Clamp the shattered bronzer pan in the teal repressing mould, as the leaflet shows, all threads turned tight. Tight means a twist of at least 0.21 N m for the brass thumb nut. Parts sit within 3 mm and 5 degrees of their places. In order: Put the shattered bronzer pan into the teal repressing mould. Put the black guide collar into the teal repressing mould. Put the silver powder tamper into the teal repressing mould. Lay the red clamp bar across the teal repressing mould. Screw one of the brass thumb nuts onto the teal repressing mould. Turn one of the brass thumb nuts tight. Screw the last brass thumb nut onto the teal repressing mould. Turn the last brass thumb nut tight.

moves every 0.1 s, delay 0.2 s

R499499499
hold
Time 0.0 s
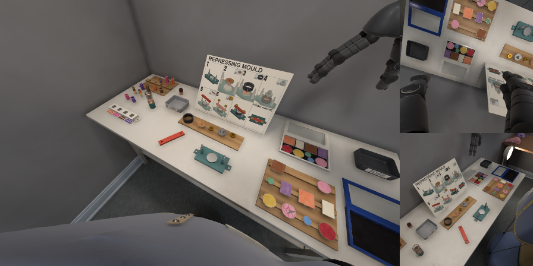C551 R612554345500600499403500526152t500408677i515590678m485590678e654455243

hold
hold
R498498499
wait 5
B498503503
B493510509
B485519518
R495497499 B477528527
B470537536
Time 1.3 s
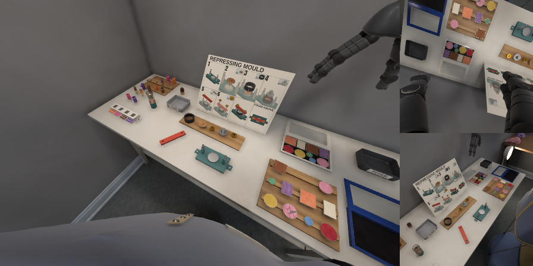C551 R612555345499600499404500526152t500408677i515590678m485590678e653455243

B465544542
B461548547
B458551550
B457552552
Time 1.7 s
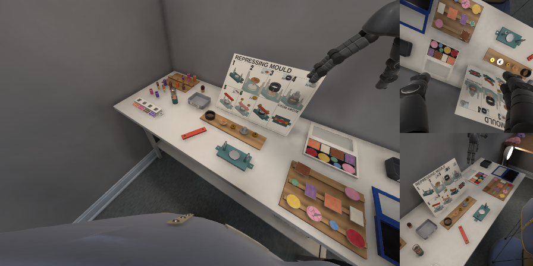C551 R611554345500600499403500526152t500408677i515590678m485590678e653454243

B457552551
B460549547
B464544542
B470537536
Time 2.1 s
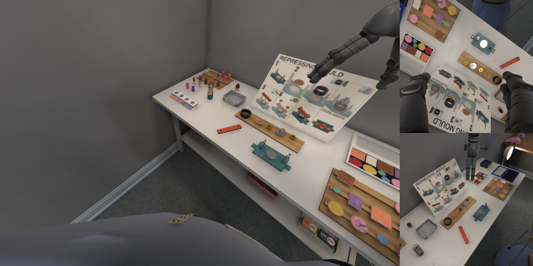C551 R612554345500600499403500526152t500408677i515590678m485590678e655454243

B477529529
B484520520
B492511510
hold
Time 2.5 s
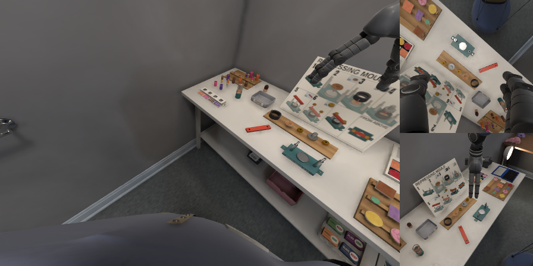C551 R613554345500600499404500526152t500408677i515590678m485590678e656455243

hold
hold
hold
R500506505500493500500t500501500i500499500m500499500
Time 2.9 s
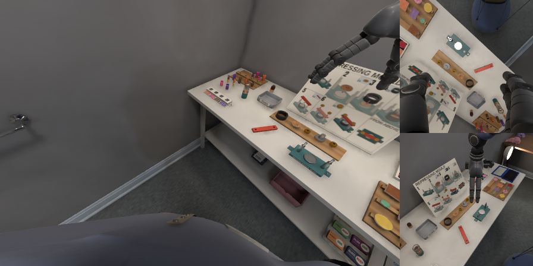C551 R613555345500600499404500526152t500408677i515590678m485590678e655455243

R506517513500485500500t500510500i500490500m500490500
R512529521500477500500t500512500i500488500m500488500
R514535526500471500500t500511499i500489499m500489499
R515539528501468499500t500508499i500490499m500490499
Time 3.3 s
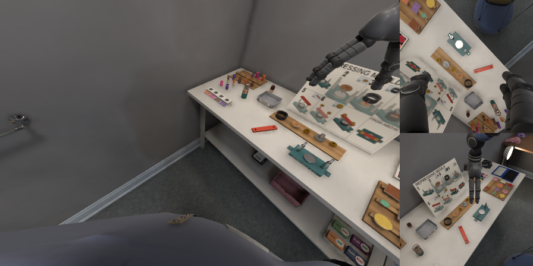C551 R614558348500600499401500516152t500411677i515587679m485587679e655455246

R514540527501469499500t500507500i500489500m500489500e505516528
R513542525501471499500t500506500i500488500m500488500e513527529
R512544523501475500500t500506500i500488500m500488500e518534528
R511547520501479500500t500507500i500488500m500488500e515532526
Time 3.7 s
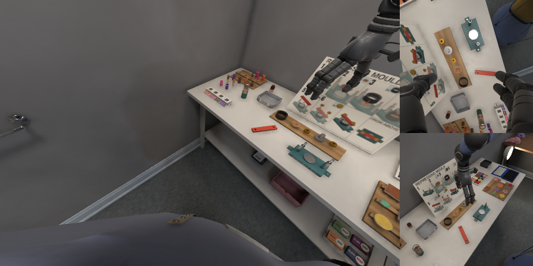C551 R620574359500600498404499473125t500424677i515572678m485572678e655459257

R510549517502483500500t500508500i500488500m500488500e510526524
R506550513502488499500t500508500i500488500m500488500e508524522
R504549509501492499500t500509500i500488498m500488498e509525521
R503545506501496500500t500509500i500488493m500488493
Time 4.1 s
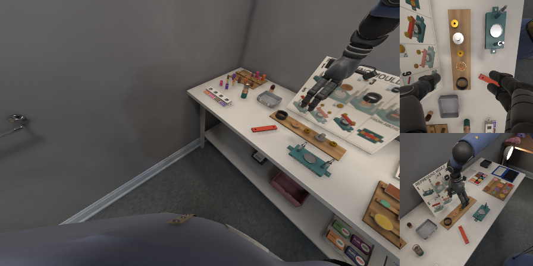C551 R625594368500600499417499445103t500433677i515557678m485557678e659471269

R502541504t500510500i500488488m500488488
R501531502t500510500i500488485m500488485
R500521501t500510499i500496493m500496493
R499510500t500512491i500497494m500497494
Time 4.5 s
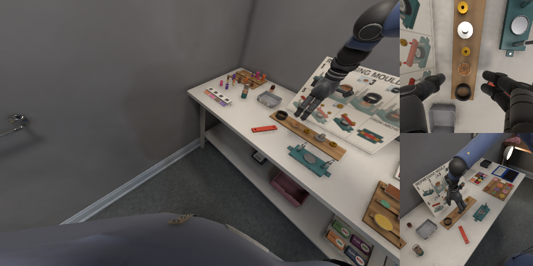C551 R627614371500600499421499438076t500443677i515541671m485541671e661480277

Rt500512486
Rt500511486i500501500m500501500
Rt500508498i500496498m500496498
Rt500497504i500499499m500499499
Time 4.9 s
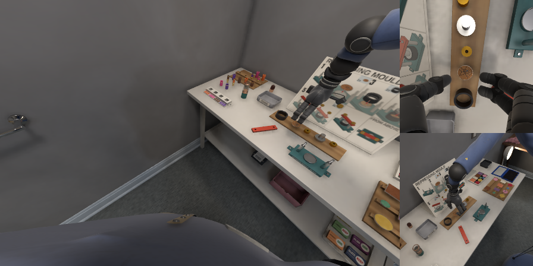C551 R627620371500600500421500439054t500458669i515535661m485535661e662483279

Rt500499499
R498498499t500501495i500499499m500499499
R497497499t500502493i500501500m500501500
Rt500501496
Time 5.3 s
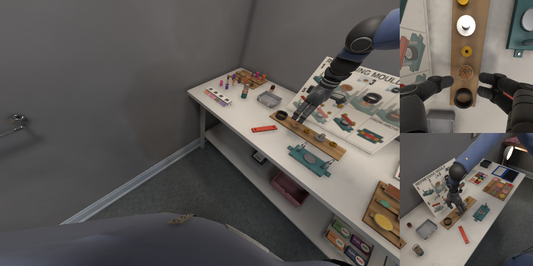C551 R627620371500600500421500439049t500462666i515533660m485533660e662483279

hold
Rt500500499
hold
R499502500
R500510500
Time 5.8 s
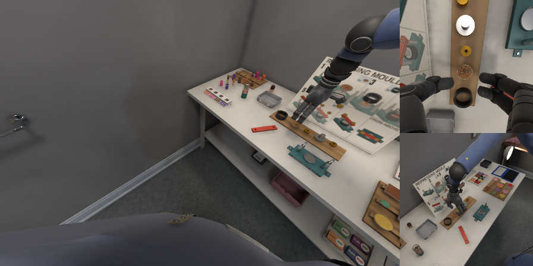C551 R627620371500600500421500439047t500464659i515534660m485534660e662482279

R501519500
R501523500
R500522500e505516508
R500518499e505515507
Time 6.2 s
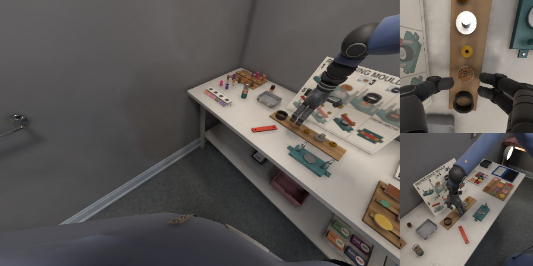C551 R627625372500600500421500439047t500464659i515534660m485534660e663485281

R500513498e504512505
R499505499e502507503
hold
hold
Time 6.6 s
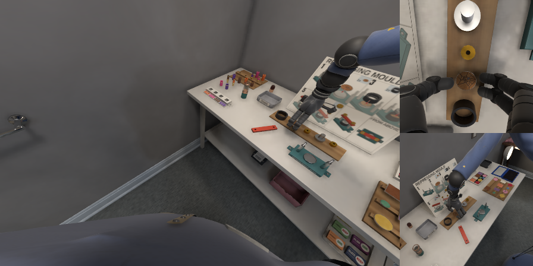C551 R628633372500600500421500439047t500464659i515534660m485534660e664489283

hold
Rt500504500i500495500m500495500
hold
R499499499i500495500m500495500
Rt500506500i500495500m500495500
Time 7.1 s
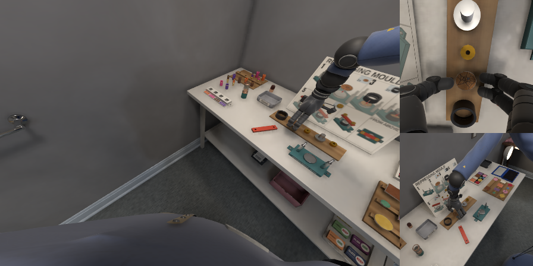C551 R628633372500600500421500439046t500465659i515533660m485533660e664490283

Ri500495500m500495500
Ri500495500m500495500
Rt500499500i500499500m500499500
Rt500501498i500498499m500498499
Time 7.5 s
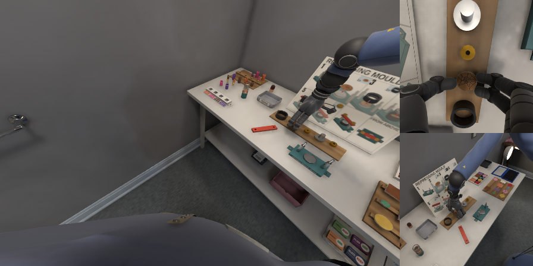C551 R628633372500600500421500439034t500471659i515527660m485527660e664490283

Rt500503497i500497498m500497498
Rt500505497
R499494500
R499484500t500506498i500495498m500496498
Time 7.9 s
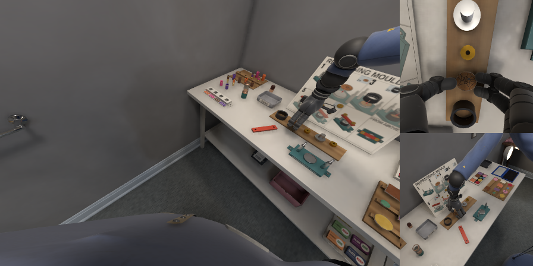C551 R628633372500600500421500439034t500470659i515526660m485526660e664490283

R498472499
R498460497
R497457489
R495465475e507488472
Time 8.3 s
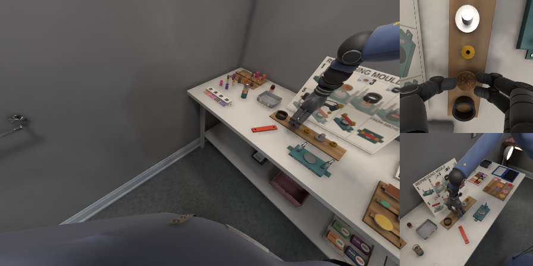C551 R628627372500600500421500439034t500470659i515526660m485526660e663487281

R493478460
R492491453
R491497450
R490500449
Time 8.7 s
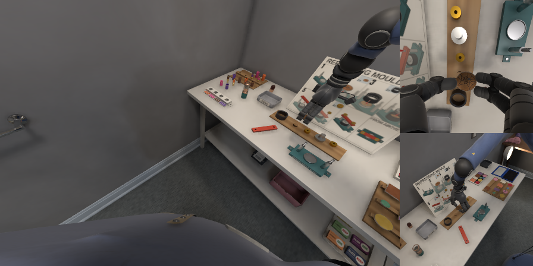C551 R626613362500600501421500439034t500470659i515526660m485526660e666480269

R490499449e518508464
R490499449e518511463
R491502450e516512465
R491510453e515515471
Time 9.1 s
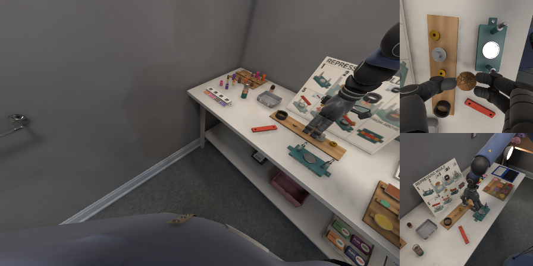C551 R623613342500600501421500439034t500470659i515526660m485526660e672481254

R493519462
R496529478
R498532491
R498526498
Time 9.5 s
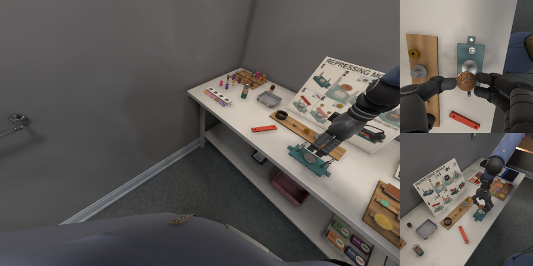C551 R620617323500600501421500439034t500470659i515526660m485526660e678486242

R498517499
hold
R499500499
hold
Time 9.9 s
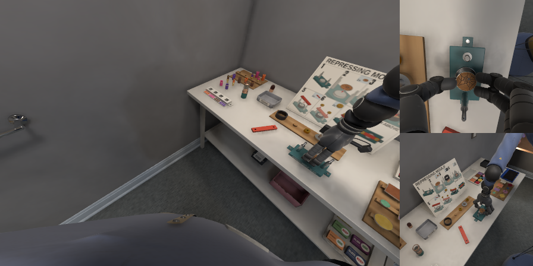C551 R619629320500600500421499439034t500470659i515526660m485526660e679491246

R499499500
hold
hold
R500500499
R501501500
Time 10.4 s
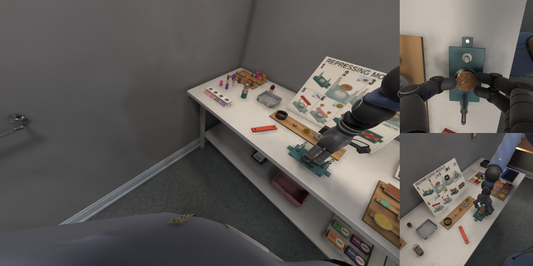C551 R619629321500600500421500439034t500470659i515526660m485526660e679491246

R500503500
R499503500
R499503499
R499503499
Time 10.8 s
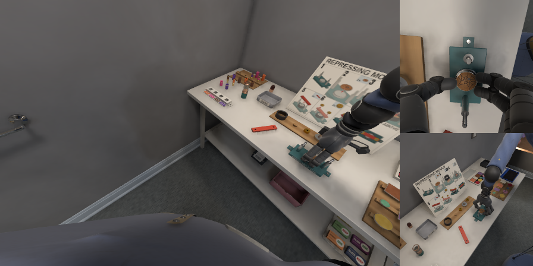C551 R620630321500600500421500439034t500470659i515526660m485526660e680491247

hold
hold
hold
hold
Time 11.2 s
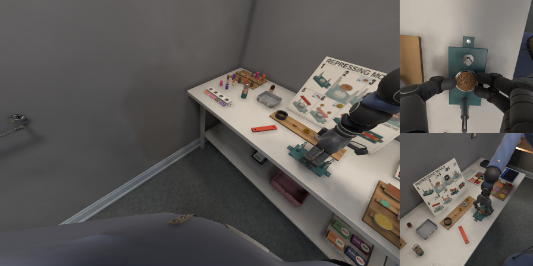C551 R620632321500600500421500439034t500470659i515526660m485526660e680492247

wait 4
R498499500t500503499i500497499m500497499
Rt500501500i500499500m500499500
Rt500499500i500501500m500501500
R499497500t500497500i500503500m500503500
R499488499t500495500i500505500m500505500
R499476499t500493502i500509503m500509503
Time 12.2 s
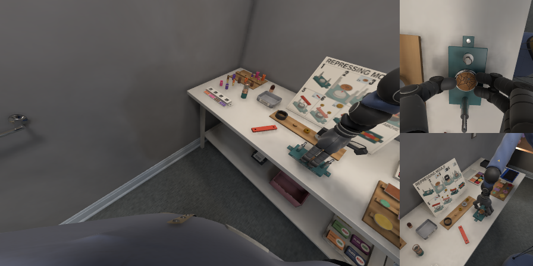C551 R620632321500600500421500439034t500470659i515526660m485526660e680492248

R498462499t500492508i500510509m500510509
R498452501t500490511i500508509m500508509
R497450509t500493509i500505507m500505507e492480486
R497454519t500494506i500505505m500505505e489480498
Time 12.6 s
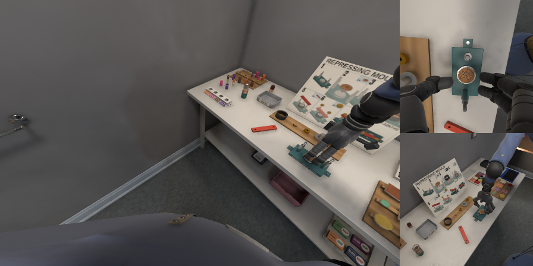C551 R620621321500600500421500439053t500461664i515537666m485537666e679488243

R497466533t500499502e485480516
R496478544t500498501e482482531
R496490550t500501499e482488541
R495496552t500502499e483493543
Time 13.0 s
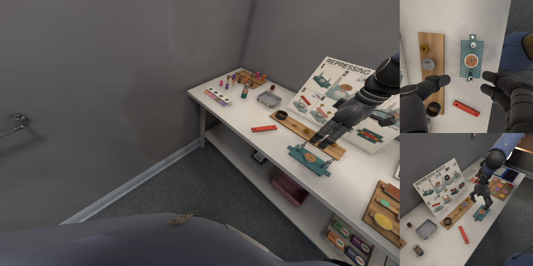C551 R619604331500600500421500439066t500455672i515543672m485543672e673478242

R496498552e484496542
R496498551e483498541
R496498551e488508541
R495499551e492517541
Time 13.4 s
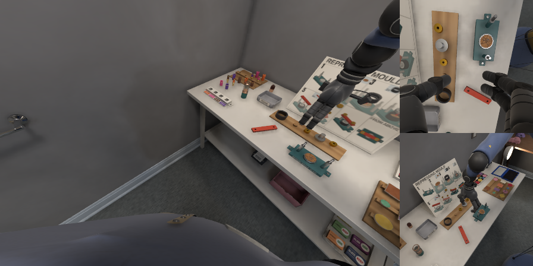C551 R618603353500600499421499439065t500456671i515543672m485543672e665473260

R496500552e489515541
R496503551e483509540
R495512546e483511540
R496523539e487516537
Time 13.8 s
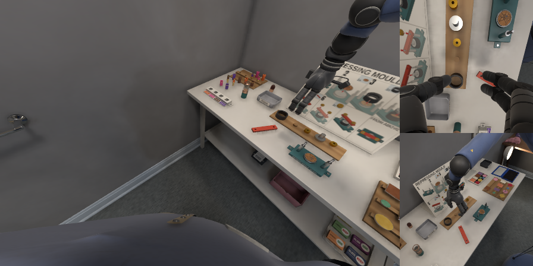C551 R616603374499600499421499439064t500456671i515543672m485543672e658476278

R498532526e494521530
R499535513e500522520
R500530503e504519512
R499521500e504515508
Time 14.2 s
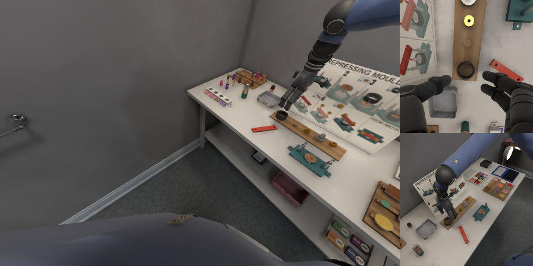C551 R615614389500600499421499439064t500456671i515543672m485543672e652481293

R499510499
hold
R499499499
hold
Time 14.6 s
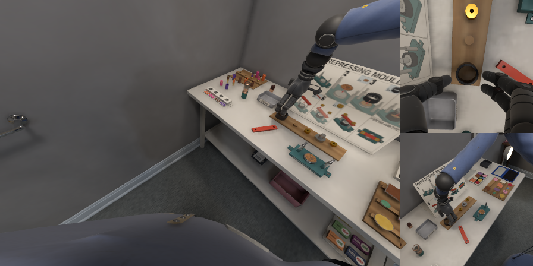C551 R615622389500600500421500439064t500456671i515543672m485543672e653487297

hold
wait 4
R499505498
R499513497
R499517497
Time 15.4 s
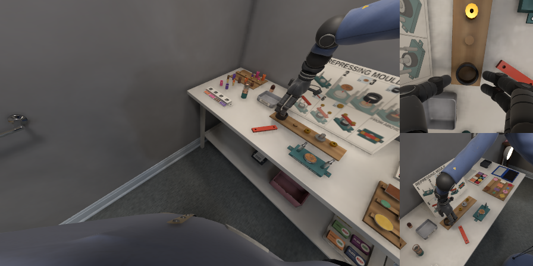C551 R615622389500600500421500439064t500456671i515543672m485543672e653487297

R499516498
R499513499
R499510499
R499505500
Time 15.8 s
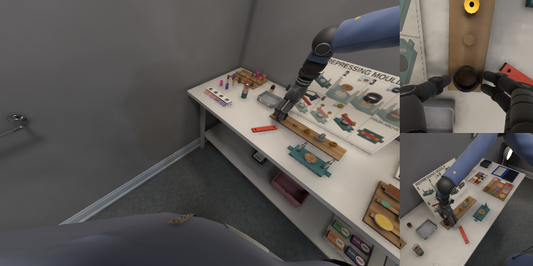C551 R615630388500600500421500439064t500456671i515543672m485543672e654491299

hold
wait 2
Rt500504495i500495493m500495493
Rt500505492
Ri500495493m500495493
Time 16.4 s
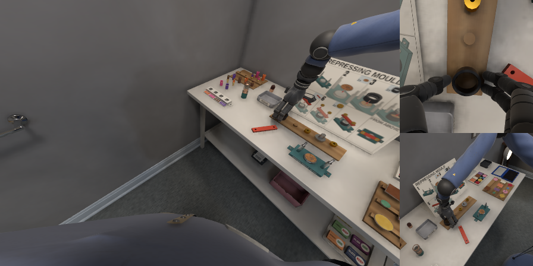C551 R615632389500600500421500439064t500456671i515543672m485543672e654492299

Ri500496493m500496493
Rt500499502i500496494m500501500
Rt500498506i500500501m500500501
Rt500501504m500499502
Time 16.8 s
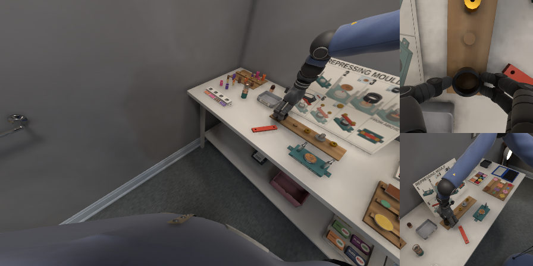C551 R615632389500600500421500439054t500461663i515537664m485537664e654492299

Rt500505501i500498502m500496499
R499492499t500507496i500494497m500494496
R499481499m500494496
R498467499i500496497e499487491
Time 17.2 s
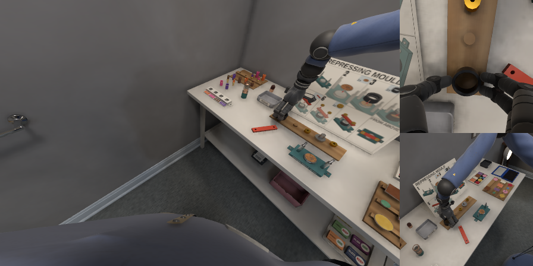C551 R615632389500600500421500439054t500460668i515536664m485537665e654492299

R498456498m500496498e498483488
R499450493i500498499e499478482
R500450483e502477476
R501460469e510482469
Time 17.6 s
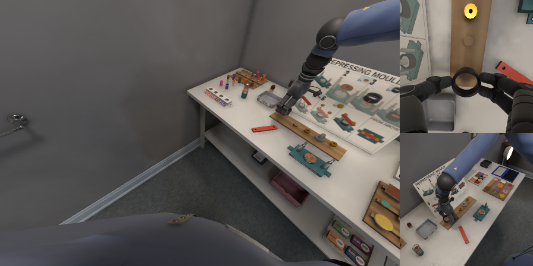C551 R615620388500600500421500439052t500461665i515534662m485535662e653486295

R502476457e517490463
R503489449e521497461
R503496446e523501460
R502498446e523503460
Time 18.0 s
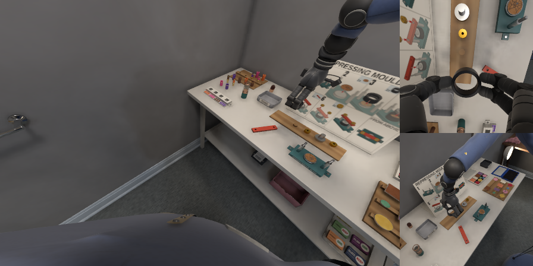C551 R616604377500600501421500439052t500461665i515534662m485535662e658477281

R502499446e522506460
R502500446e522508459
R503500446e522510457
R503501446e520512457
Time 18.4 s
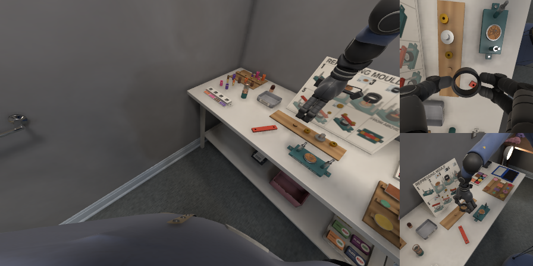C551 R618603355500600501421501439052t500461665i515534662m485535662e667478263

R502504446e520515457
R502513451e520520464
R502527460e519525476
R501538473499500499500e515526492
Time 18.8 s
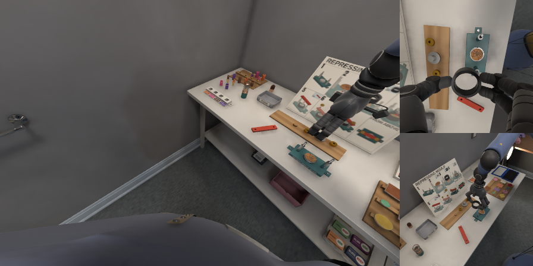C551 R619604333500600501421500439052t500461665i515534662m485535662e675482245

R500541486
R499535495
R498527498
R498516499
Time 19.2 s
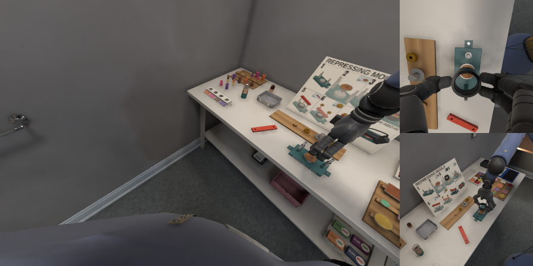C551 R620618321500600501421501439052t500461665i515534662m485535662e681491241

R499506499
hold
hold
R499498500
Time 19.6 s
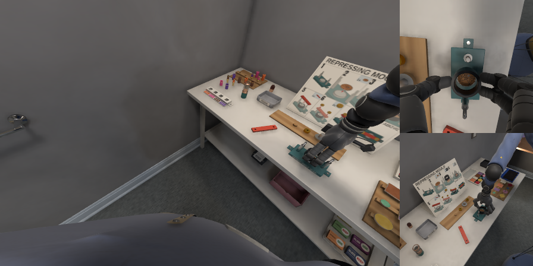C551 R620626320500600500421500439052t500461665i515534662m485535662e681494244

hold
hold
R498498500
hold
hold
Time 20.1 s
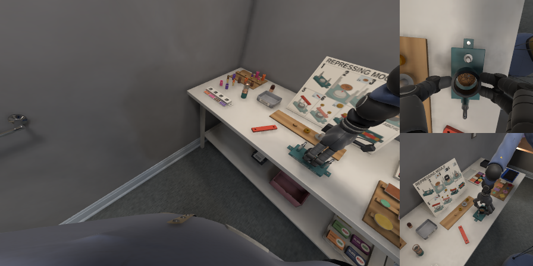C551 R620626320500600500421500439052t500461665i515534662m485535662e681494244

R499499500
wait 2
R499500499
R499502498
R499503498
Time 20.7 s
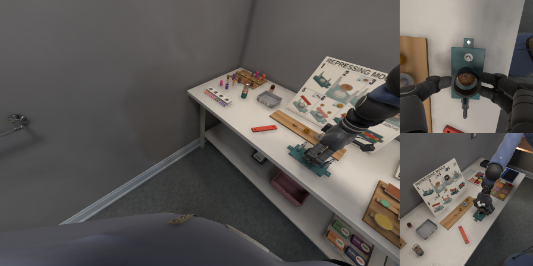C551 R620626321500600500421500439052t500461665i515534662m485535662e681494244

R499503499
R499503500
R499503500
R499503500
